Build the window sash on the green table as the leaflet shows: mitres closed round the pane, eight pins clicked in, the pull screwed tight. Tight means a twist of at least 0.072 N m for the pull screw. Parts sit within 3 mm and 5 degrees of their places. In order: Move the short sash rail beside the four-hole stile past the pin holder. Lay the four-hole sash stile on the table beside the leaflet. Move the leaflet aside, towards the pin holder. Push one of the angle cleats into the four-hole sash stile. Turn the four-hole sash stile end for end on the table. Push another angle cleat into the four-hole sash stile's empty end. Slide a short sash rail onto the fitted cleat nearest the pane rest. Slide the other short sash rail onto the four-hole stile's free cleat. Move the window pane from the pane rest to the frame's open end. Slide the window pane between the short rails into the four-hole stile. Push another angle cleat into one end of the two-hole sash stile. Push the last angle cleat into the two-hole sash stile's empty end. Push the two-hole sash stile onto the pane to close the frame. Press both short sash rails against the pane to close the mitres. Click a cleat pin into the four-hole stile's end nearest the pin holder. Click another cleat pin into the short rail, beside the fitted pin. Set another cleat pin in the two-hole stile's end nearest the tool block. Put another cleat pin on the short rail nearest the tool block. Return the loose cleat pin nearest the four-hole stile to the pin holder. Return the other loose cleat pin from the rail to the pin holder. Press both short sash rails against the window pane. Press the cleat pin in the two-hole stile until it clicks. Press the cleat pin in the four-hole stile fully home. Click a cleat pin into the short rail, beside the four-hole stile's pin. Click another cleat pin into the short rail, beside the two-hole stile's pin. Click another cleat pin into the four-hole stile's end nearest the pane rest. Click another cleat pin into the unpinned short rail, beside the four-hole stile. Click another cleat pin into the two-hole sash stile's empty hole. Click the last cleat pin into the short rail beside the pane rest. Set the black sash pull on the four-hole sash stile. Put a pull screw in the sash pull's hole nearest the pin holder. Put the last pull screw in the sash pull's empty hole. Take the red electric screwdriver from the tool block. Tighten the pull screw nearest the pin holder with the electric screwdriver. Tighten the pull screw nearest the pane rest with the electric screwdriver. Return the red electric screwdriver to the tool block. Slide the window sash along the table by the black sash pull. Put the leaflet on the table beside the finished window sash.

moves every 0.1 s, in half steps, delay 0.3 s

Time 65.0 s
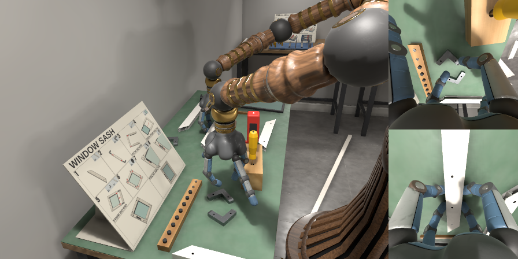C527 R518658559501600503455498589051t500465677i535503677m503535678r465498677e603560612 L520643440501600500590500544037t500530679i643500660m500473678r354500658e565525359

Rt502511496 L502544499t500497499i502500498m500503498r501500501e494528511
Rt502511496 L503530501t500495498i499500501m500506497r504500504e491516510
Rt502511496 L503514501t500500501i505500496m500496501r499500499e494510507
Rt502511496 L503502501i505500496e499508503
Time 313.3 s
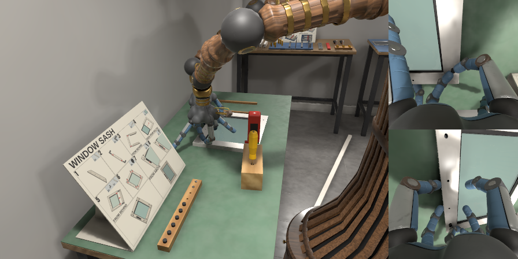C527 R512655564521597492541484410084t500448679i552500679m500552679r448500679e576538621 L505657527500600500542500409008t500515663i644500660m500487663r356500659e533530443

L502484500i496500503r501500501
L502476500e498486502
Rr500501500 L502466500r503500503e496478504
L500468500r501500501
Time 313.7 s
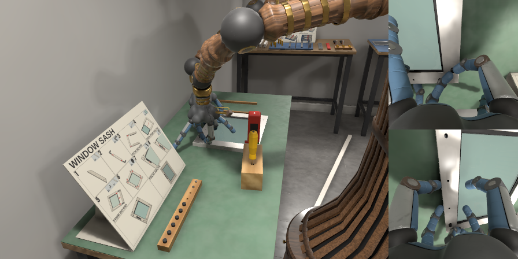C527 R512655564521597492541484410084t500448679i552500679m500552679r448500679e576538621 L505656527500600500542500409006t500512662i641500661m500487662r359500662e533529442

L502484500t500496501i509500493m500503501r495500495
Li509500493
Lt500496501m500504501
Lt500497500m500505500
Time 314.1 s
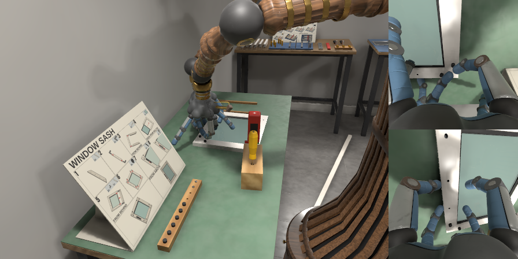C527 R512655564522597492541484410084t500448679i552500679m500552679r448500679e576538621 L505650527500600500542500409005t500512662i637500665m500487662r361500663e533525442

Lt500500499m500501500
Lt500498498i498500502m500502498r497500497
Li497500503m500502498r498500498
Rr501500500 Li496500503r498500499
L502482500500496500500t500500499i498500502m500500499
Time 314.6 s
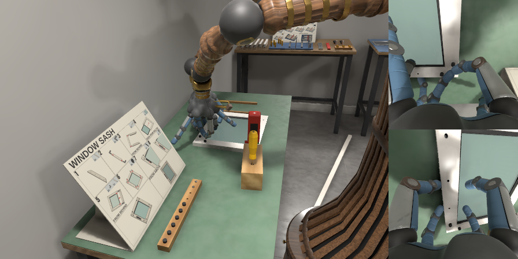C527 R512655564521597492541484410084t500448679i552500679m500552679r448500679e576538621 L505650527500600500542500409000t500508663i646500657m500491663r359500662e533524442

L502460500500488500500t500506500i501500499m500495500r495500496
L501438492500474500500t500512500i503500497m500490500r495500495e499466484
L501422480500460500500t500512501i503500497m500489501r496500496e500450472
L491420452500458500500e505448450
L485434417500464500500e511458425
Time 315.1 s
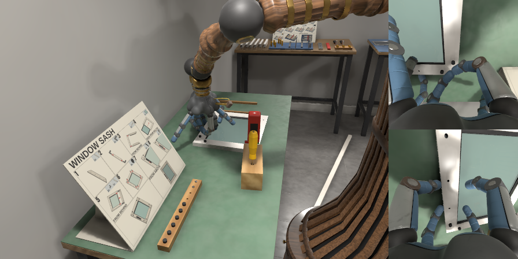C527 R512655564522597492541483410084t500448679i552500679m500552679r448500679e576538621 L505646527500600500546500411000t500509662i643500660m500490662r358500661e532522440

L479456393500476498500m500499500e519470415
L479480381500488498500e523486414
L478496379e527492416
L478498381e531494418
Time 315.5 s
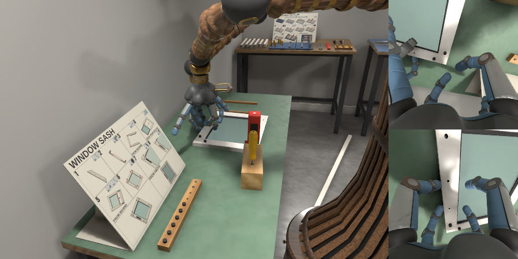C527 R512655564521597492541483410084t500448679i552500679m500552679r448500679e576538621 L503630516499600500569501428022t500521663i646500658m500479663r355500658e534510428

L478498381e531498426
Rr500501500 L478500381e534500430
L478508381e532506438
L479518383e534514440
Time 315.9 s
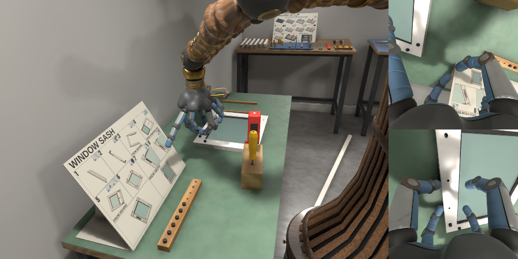C527 R512655564521597492541484410084t500448679i552500679m500552679r448500679e576538621 L498627490500600501573501432022t500521663i646500658m500479663r354500657e540506408

L479528387e531526448
L481540391e527532458
Re498508494 L481554395e522540469
L484564401e522550473
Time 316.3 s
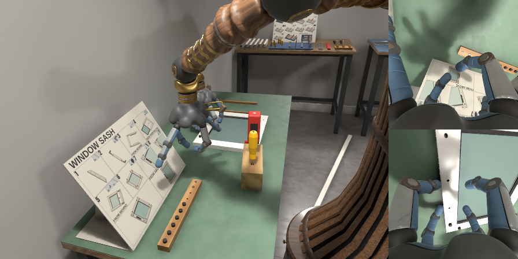C527 R512655564521597492541484410084t500448679i552500679m500552679r448500679e576538621 L492630463500600501573500432022t500521663i646500658m500479663r354500657e549506392

L484564413e515552483
L489566429e511554491
Rr500499500 L493558458e504550502
L497542482e495536512
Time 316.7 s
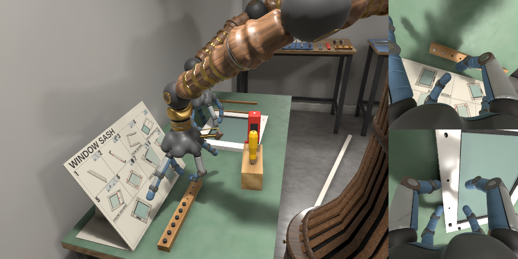C527 R512655564521597492541484410084t500448679i552500679m500552679r448500679e576538620 L488641439501600501573500432022t500521663i646500658m500479663r354500657e555514382

Rr501500500 L504534500e493530514
L502524504e493524514
L502514504
hold
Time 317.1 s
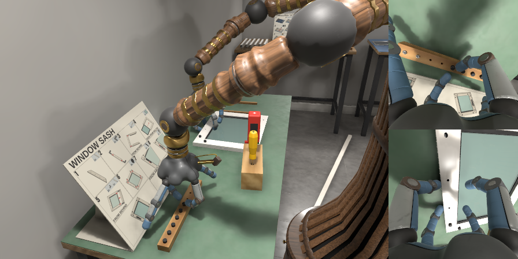C527 R512655564521597492541484410084t500448679i552500679m500552679r448500679e576538621 L486655428501600501573500432022t500521663i646500658m500479663r354500657e557523381

hold
hold
Lt500496501m500504501
hold
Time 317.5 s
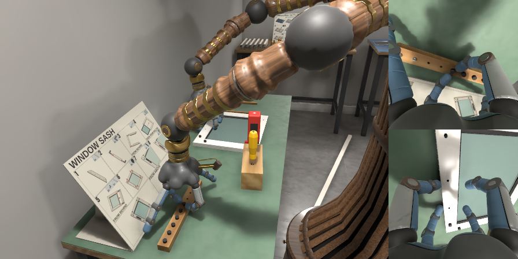C527 R512655564521597492541484410084t500448679i552500679m500552679r448500679e575538620 L486657428500600500573500432021t500520662i646500658m500480662r354500657e557525382

hold
Lt500497501m500503501
Lt500497502m500503502
Lt500497502m500503502
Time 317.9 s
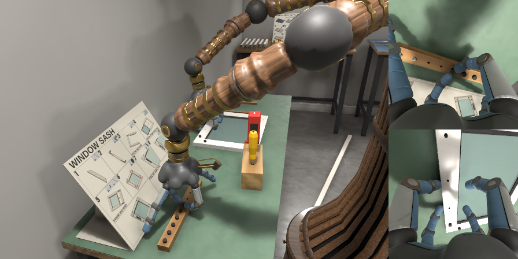C527 R512655564521597492541484410084t500448679i552500679m500552679r448500679e575538620 L485658428500600500573500432013t500516661i646500658m500483661r354500657e557525382

Lt500501501m500499501
Rr501501499 Lt500500499i496500504m500502498r504500503
Lt500499498i492500506m500503497r507500506
Lr508500506
